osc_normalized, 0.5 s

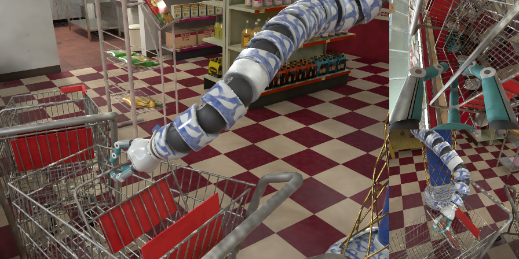R 1003 -280 880, 41 -73 -55, -17 53 -83, 27, tips 0 -22 147, 18 11 147, -18 10 147. Camera 1311 603 1402, -48 -77 -42, -84 53 -2

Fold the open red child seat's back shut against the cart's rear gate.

[0.000, 0.002, 0.000, 0.000, 0.000, 0.000, 0.89, 0.000, 0.047, 0.000, -0.043, -0.025, -0.002, 0.046, -0.025, -0.002]
